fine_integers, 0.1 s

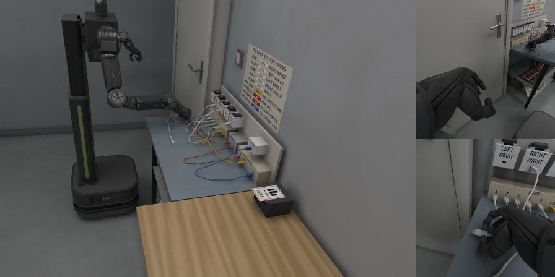R 492 -259 12, 9 51 -85, 98 -18 0, 3, tips 14 26 91, 19 45 93, 6 38 52, -9 36 47, -18 35 43. L 271 317 181, -14 -51 -85, -96 26 0, 11, tips 14 -23 90, 14 -56 91, 5 -36 62, -9 -34 56, -18 -33 50. Base. Camera 4 -1889 843, 32 81 -49, 94 -32 10
49211,-25930,1185,-20949,-17502,-5877,344,1385,2561,9094,1933,4518,9307,568,3811,5243,-850,3595,4666,-1836,3545,4274,27071,31710,18111,16154,-21146,4614,1064,1406,-2292,9038,1448,-5620,9137,481,-3613,6214,-858,-3390,5582,-1823,-3293,4979,0,0,0

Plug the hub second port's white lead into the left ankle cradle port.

50192,-26167,-55,-22304,-16130,-6244,0,1504,3363,8745,1739,3511,8656,570,3813,5236,-893,3537,4705,-1805,3549,4289,27071,31734,18094,16146,-21136,4628,1039,1398,-2290,9039,1444,-5593,9134,526,-3593,6167,-860,-3398,5567,-1766,-3252,5011,1,0,0
